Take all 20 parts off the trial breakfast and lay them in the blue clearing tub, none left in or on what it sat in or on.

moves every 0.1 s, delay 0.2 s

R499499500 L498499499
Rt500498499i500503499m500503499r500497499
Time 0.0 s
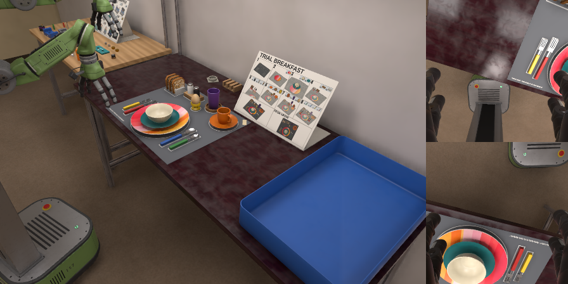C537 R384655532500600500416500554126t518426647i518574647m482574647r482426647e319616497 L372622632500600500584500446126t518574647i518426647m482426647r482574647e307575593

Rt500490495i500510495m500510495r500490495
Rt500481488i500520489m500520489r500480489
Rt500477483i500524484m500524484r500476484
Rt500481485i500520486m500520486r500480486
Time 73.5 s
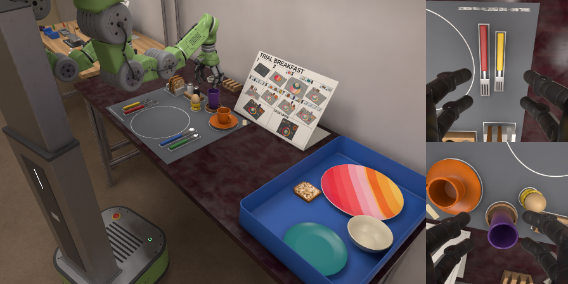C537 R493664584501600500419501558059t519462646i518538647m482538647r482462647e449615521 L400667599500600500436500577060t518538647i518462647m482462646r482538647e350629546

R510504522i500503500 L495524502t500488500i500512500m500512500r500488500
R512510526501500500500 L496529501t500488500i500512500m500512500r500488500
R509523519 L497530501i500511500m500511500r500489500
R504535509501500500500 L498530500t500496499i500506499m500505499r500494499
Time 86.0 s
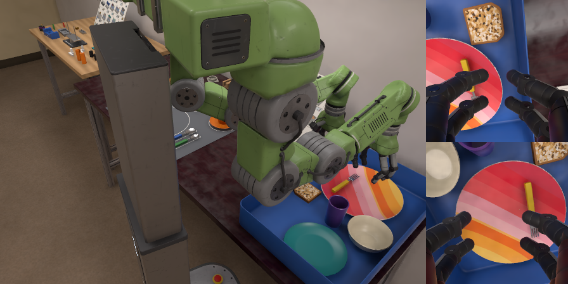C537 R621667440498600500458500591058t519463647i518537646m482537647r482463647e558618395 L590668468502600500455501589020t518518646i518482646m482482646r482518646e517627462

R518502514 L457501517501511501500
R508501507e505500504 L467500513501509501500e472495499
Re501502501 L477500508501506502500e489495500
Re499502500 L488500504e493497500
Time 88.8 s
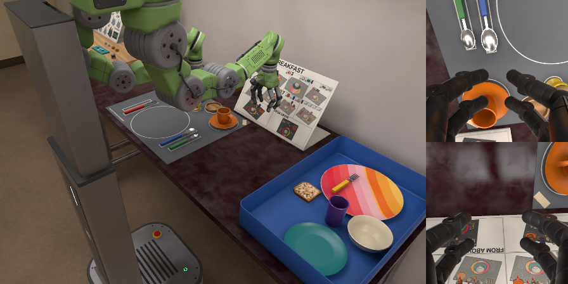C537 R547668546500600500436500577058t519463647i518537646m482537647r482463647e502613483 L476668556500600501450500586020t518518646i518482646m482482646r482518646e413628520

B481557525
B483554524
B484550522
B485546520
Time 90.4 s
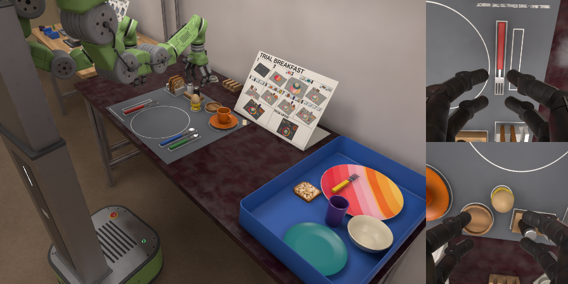C537 R480668595500600500424499565058t519463647i518537646m482537647r482463647e442613528 L408668593500600501436499577020t518518646i518482646m482482646r482518646e348628549

R494506500t500502500i500499501m500498500r500502500 L495507500t500502500i500497500m500498500r500502500
R490515499t500505500i500495501m500495500r500505500 L492516500
R489527499t500505500 L492526500t500502500r500502500
R491536499500500499500t500504500i500495500m500496500r500505500 L493535500499500500500
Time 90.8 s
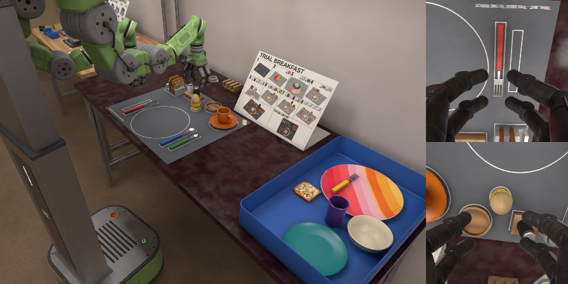C537 R478670595500600500424500565057t519464647i518537647m482536647r482463647e442614528 L407671593500600501436500577022t518519646i518481646m482481646r482519646e348628548

R494538499t500504499i500495499m500494499r500506499 L496542500
R497534499t500501500i500498500m500499500r500502500 L499544499
R499526499 L500540499501500499500
R500517499r500499500 L499533499
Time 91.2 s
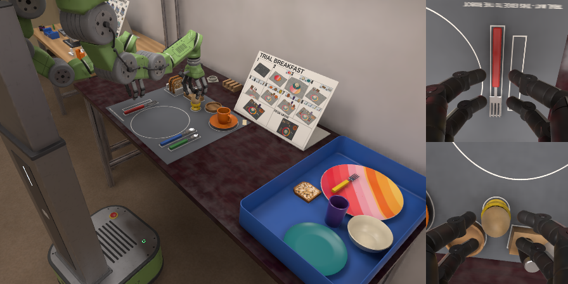C537 R475686595500600499424500565045t519469647i518531646m482530647r482470647e439619527 L405687593499600499436500577025t518520646i518479646m482480646r482520646e345635547

R500508498 L499524498
L500515499
R499499499 L500507499
hold
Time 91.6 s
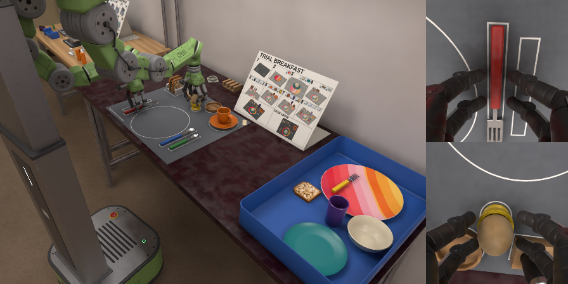C537 R476692595500600500424500565046t519469647i518531647m482531647r482469647e439621527 L405701593500600500436500577025t518520646i518479646m482480646r482520646e344640546

L499501499
Lm500499501
Rt500503500i500497500m500497500r500503500 Lt500498500i500502500m500502500r500498500
Rt500509500i500491500m500491500r500508500 Lt500496500i500504500m500504500r500496500
Rt500513500i500487500m500487500r500512500
Rt500513500i500487500m500487500r500512500 Lt500496500i500504500m500504500r500496500
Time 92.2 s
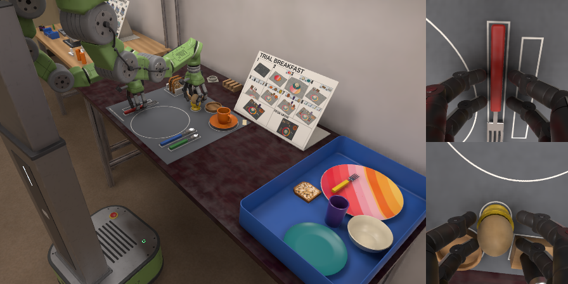C537 R475692595500600500424500565043t519470647i518530647m482530647r482470647e439621527 L405702593500600500436500577024t518520646i518480646m482480646r482519646e344641546

Rt500503499i500496499m500496499r500503499 Lt500496500i500504500m500504500r500496500
Rt500505498i500492497m500491497r500508498 Lt500496500i500504500m500504500r500496500
Rt499509496i500486494m500485494r500514495 Lt500496500i500504500m500504500r500496500
Rt499508497i500489496m500488496r500512496 Lt500496500i500504500m500504500r500496500
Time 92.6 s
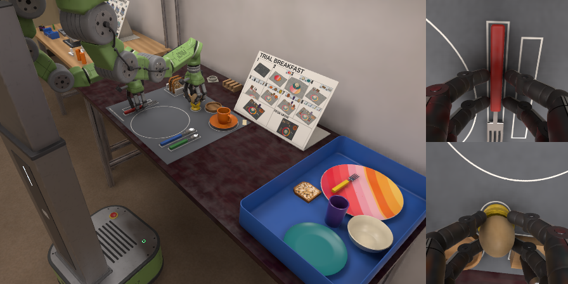C537 R475692595500600500424500565023t519480647i518520647m482521647r482479647e439621527 L405702593500600500436500577015t518515646i518485646m482485646r482515646e344641546

R500497499i500492497 L499500499t500499500i500501500m500501500r500499500
R500490499 L499491499t500496498i500506497m500507497r500493497
R499480499t500506498 L499479499t500492496i500513494m500513494r500487494
R499467499 L500464499t500489495i500516493m500517493r500483493
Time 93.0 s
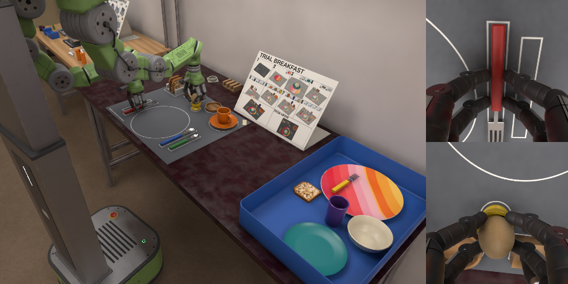C537 R476692595500600500424500565019t519482646i518517646m482518646r482481646e439621527 L405701593500600500436500577012t518514647i518486647m482486647r482514647e344640546

R499457497 L499454499m500516493r500484493
R499456488t499508497i500489496m500487495r500513495 L501447499
R500461476t499509497i500488496m500486495r500515495 L505448500500498501500i500514494
R500476463i500487495m500485494 L518459503499492501500
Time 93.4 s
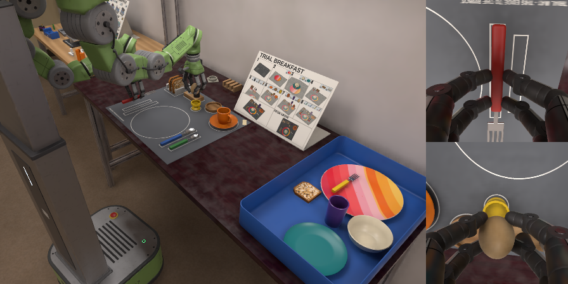C537 R475676594501600501424500565019t519482646i518517646m482518646r482481646e439618526 L405684593501600500436500577009t518512646i518488646m482487646r482512646e344637546

R500490453r500515495 L533472506499487501500
R501498451 L542485509500484500500
R501500456 L544494509500482500500
R500501466 L544498510500481500500
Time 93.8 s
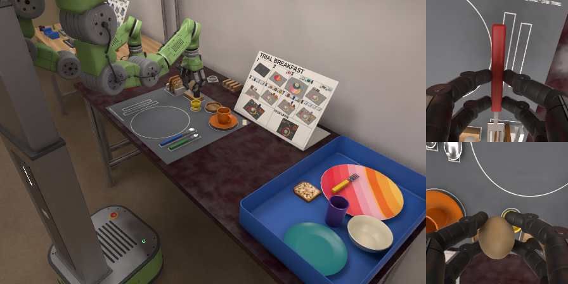C537 R475667577501600501424500565018t519483646i518517645m482518646r482481646e435620514 L415669595500600500426500567009t518512646i518488646m482487646r482512646e353629552

R499501477499500501500 L543499510501482499500e536493518
R499500489 L541499510501483499500
L537499508500484499500
L528499506500488498500
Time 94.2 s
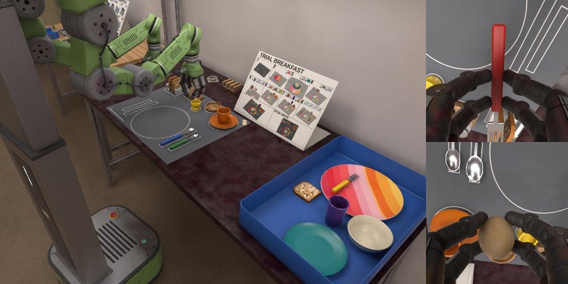C537 R476668565500600501424500565018t519483646i518517645m482518646r482481646e431623503 L434668600499600500410499544009t518512646i518488646m482487646r482512646e369627561

R499500499 L519499504501492498500
L508499501501496499500
hold
hold
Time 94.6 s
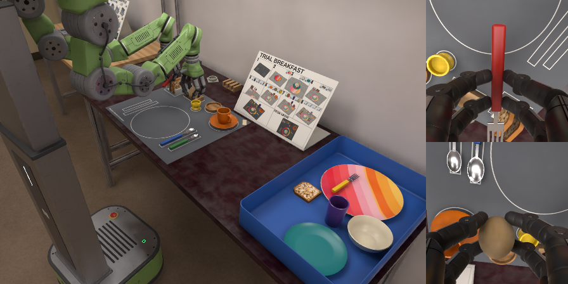C537 R476668565500600500424500565018t519483646i518517645m482518646r482481646e431622503 L446668602499600500404499529009t518512646i518488646m482487646r482512646e380624565

L499499500
hold
B501497498
B504491494
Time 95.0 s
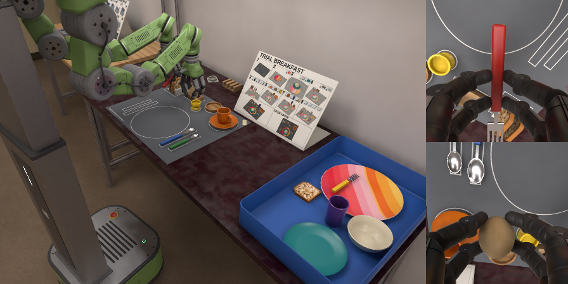C537 R475668564500600500424500565018t519483646i518517645m482518646r482481646e431622503 L446668602500600500404500529009t518512646i518488646m482487646r482512646e381624565

B506484490
B508477486
B511471482
B513465478
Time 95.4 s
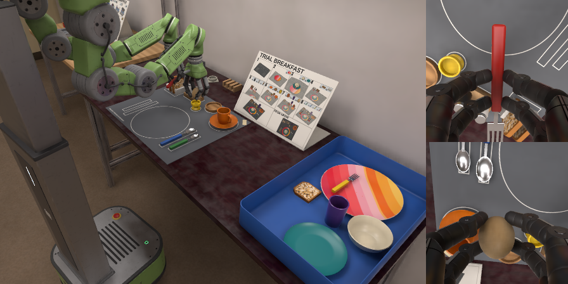C537 R481668561500600500425500567018t519483646i518517645m482518646r482481646e435622501 L453668599500600500405500531009t518512646i518488646m482487646r482512646e386624564

Rt500509496i500488496r500515494 B515460474
B516455471
B518451468
B519446466
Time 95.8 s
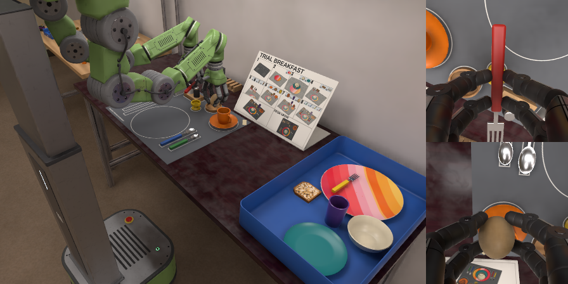C537 R503668545500600500430500572018t519483646i518517645m482518646r482481646e451622490 L477668586500600500407500538009t518512646i518488646m482487646r482512646e405624556

B520443464
B521440462
B522438460
B522436459
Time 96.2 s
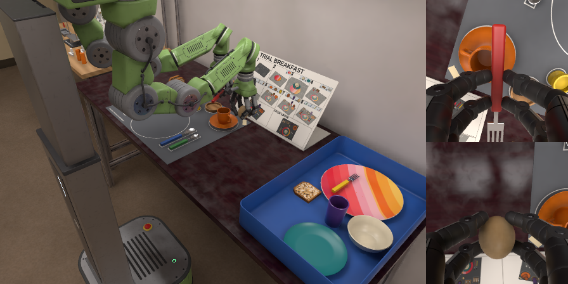C537 R531668521500600500438500579018t519483645i518517645m482518646r482481645e473622472 L510668564500600500412500547009t518512646i518488646m482487646r482512646e434624542

B523436459
B523435459
B522436460
B522438461
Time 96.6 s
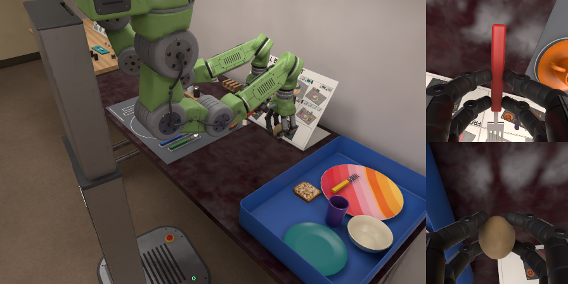C537 R561668487500600500449500586018t519483645i518517645m482518646r482481645e497622447 L545668533500600500419500558009t518512646i518488646m482487646r482512646e467624522

B521440462
B520442463
B519446465
B518450468
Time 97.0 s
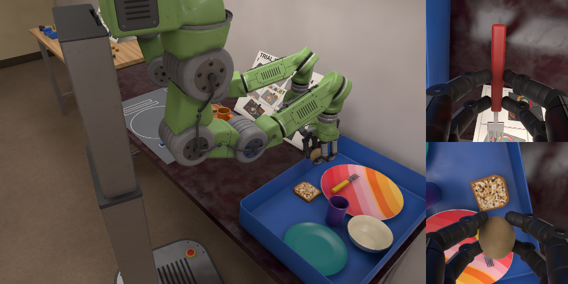C537 R586668452500600500460500591018t519483645i518517645m482518646r482481645e517622419 L576669499499600500426499567009t518512646i518488646m482487646r482512646e497624497

B516454471
B515459474
B513465477
B511471481
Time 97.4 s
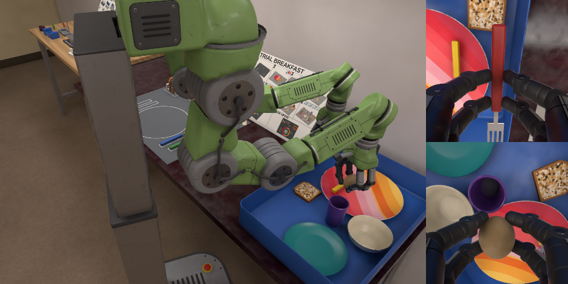C537 R602668422500600500469500595018t519483645i518517645m482518646r482481645e531622395 L597668470499600500433499574009t518512646i518488646m482487646r482512646e519624475

B509477485
B507483489
B504489493
hold
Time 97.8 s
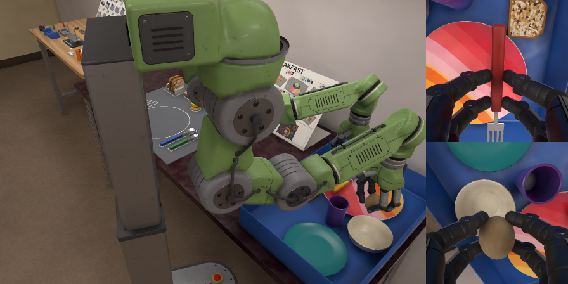C537 R610668405500600500474500597018t519483645i518517645m482518646r482481645e538622380 L607668453500600500437499578009t518512646i518488646m482487646r482512646e531624461

hold
hold
R500508500 L506503502
R503520497 L515509501
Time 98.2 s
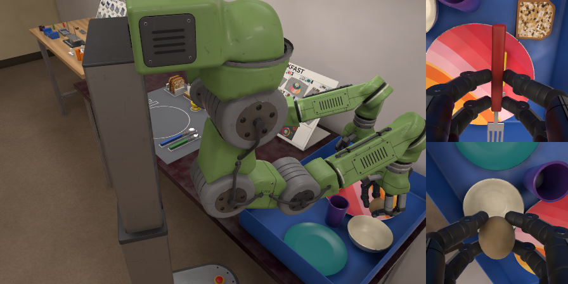C537 R611668402500600500475500597018t519483645i518517645m482518646r482481645e539622377 L608668450500600500438500578009t518512646i518488646m482487646r482512646e533624457

R504532497 L520519501
R503541498 L521528502
R500543499 L514537502
R498540500 L505542502
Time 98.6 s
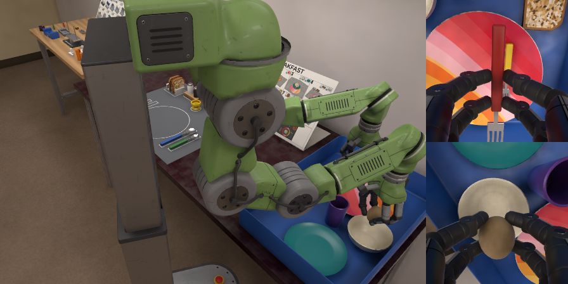C537 R612679402499600500475500597018t519483645i518517645m482518646r482481645e540626377 L615675451499600500438499578009t518512646i518488646m482487646r482512646e538623458

R497530500 L499542501499500498500
R497520500 L497537500
R498509500 L497528500
R499503500 L499518500
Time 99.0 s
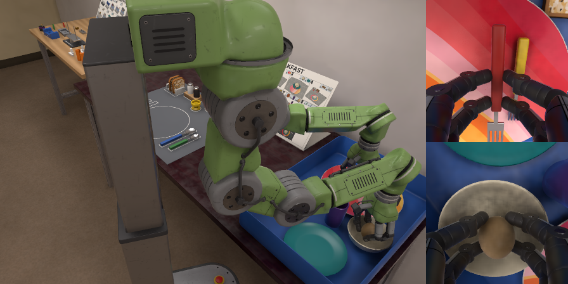C537 R612695402499600500475500597018t519483645i518517645m482518646r482481645e539632377 L618693452499600500438500578009t518512646i518488646m482487646r482512646e541625458

L499509500
hold
L498500500
hold
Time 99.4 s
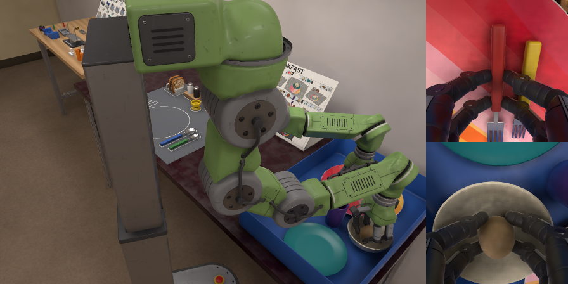C537 R612697402500600500475500597018t519483645i518517645m482518646r482481645e539633377 L618700452500600500438500578009t518512646i518488646m482487646r482512646e542626458

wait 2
Rt499508497i501488496m501485494r501515494
R499498499
hold
R499499500
hold
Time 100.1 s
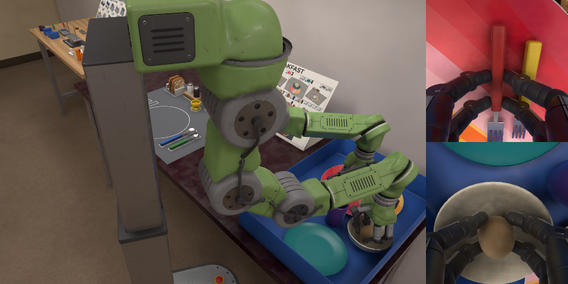C537 R612696401500600500475500597018t519483645i518517645m482518646r482482645e538633377 L618700452500600499438500578009t518512646i518488646m482487646r482512646e541626458

hold
R499500500t499504499i500494499m500492498r500508498 Lt500495498i500507498m500508497r500492497
Rt501500500i500499500m500499500r500501500 L499501500t500500501i500501500m500501500r500499500
Rt500499500i500501500m500501500r500499500 Lt500501500i500499500m500499500r500501500
R499498500t500499500i500501500m500501500r500499500 L498500500t500502500i500498500m500499500r500502500
Rt499498500i500502500m500502500r500498500 L498499500t500502499m500498499r500502499
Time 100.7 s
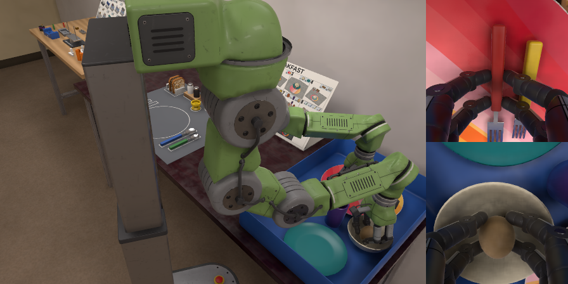C537 R612696401500600500475500597020t520482646i518518646m482519646r482480646e538633377 L618700452500600499438500578011t518513647i518487646m482486646r482513646e542626458

R499496501t500497500i500502500m500502500r500498500 L499497500t500503500i500498500m500498500r500503500
R499488501t499490500i500510500m500509500r500490500 L499488501t500508500i500491500m500491500r500510500
R499478500t499484500i500515500m500515500r500484500 L499476501t500514500i500485500m500486500r500515500
R499465500t499481500i500519500m500518500r500481500 L498463500t500518500i500481500m500482500r500518500
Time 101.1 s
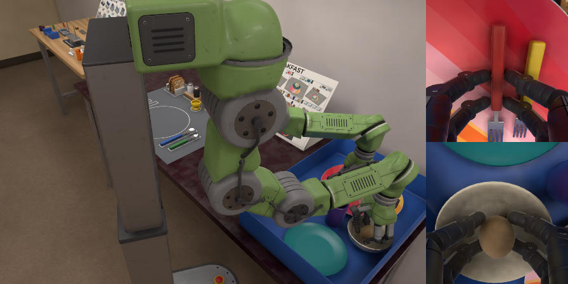C537 R612695402500600500475500597025t519479646i518521646m482522646r482478646e538633377 L618699452500600499438500578016t518516646i518484646m482484646r482516646e541626458

R499455500t500481500i500520500m500519500r500481500 L499453500t500519500i500480500m500481500r500519500
R499450503499497500500t500483500i500519500m500518500r500482500 L498448502501502500500t500518500i500480500m500480500r500519500
R498454507499493501500r500489500 L495449506501504501500t500518500i500481500m500480500r500519500
R498470513500488501500r500494500 L491463513500510501500t500514500i500485500m500484500r500516500
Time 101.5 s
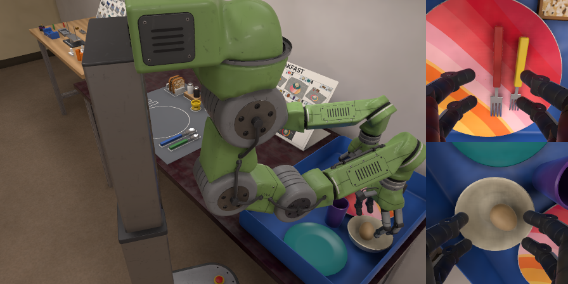C537 R612679402501600500474500597068t518457646i518541647m482541647r482457646e539628377 L618682452501600500438501578057t518537646i518464646m482465646r482536646e540625458

R498487518500484501500 L487480520500515501500r500510500
R498496520500482501500 L484492523500518501500
R497498520500482500500m500501500 L483497524500519501500
R497499519500482500500 L483499524501518501500
